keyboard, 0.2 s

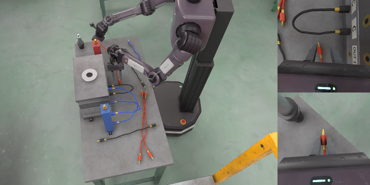R -323 1310 1300, -36 91 22, 53 0 85, 16. L -132 1281 921, 9 89 -45, -99 4 -11, 38. Base. Camera 1348, 1 85 53, 100 -1 0

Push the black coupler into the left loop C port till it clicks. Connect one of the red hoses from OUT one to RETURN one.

R> x16 L> f4 w5 i1 q7 j2
